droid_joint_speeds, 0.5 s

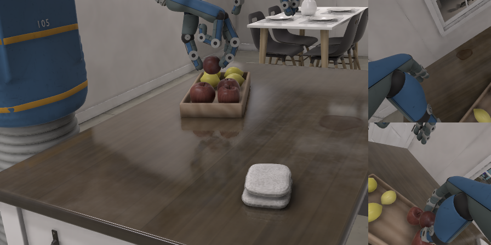R joints 140 -23 17 95 71 6 -67, 756 61 141, 14 -7 -99, 93 36 10, 47, tips 27 37 198, 42 110 200, 11 110 199, -19 69 90. L joints 134 36 39 90 98 43 -132, 813 325 261, 0 0 -100, -100 0 0, 154, tips 27 17 196, 37 -167 198, 7 -168 200, -22 -169 194. Torso joints 330. Camera 1364 -1111 429, -49 80 -34, 86 50 -6

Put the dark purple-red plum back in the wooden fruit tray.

[-0.06, 0.08, 0.14, -0.08, 0.78, 0.15, -0.78, 0.79, 0.000, 0.000, 0.000, 0.000, 0.000, 0.000, 0.000, 0.000, 0.000, 0.000, 0.000, 0.000, 0.00, 0.00, 0.00, 0.00, 0.00, 0.00, 0.00, 0.00, 0.000, 0.000, 0.000, 0.000, 0.000, 0.000, 0.000, 0.000, 0.000, 0.000, 0.000, 0.000, 0.001]
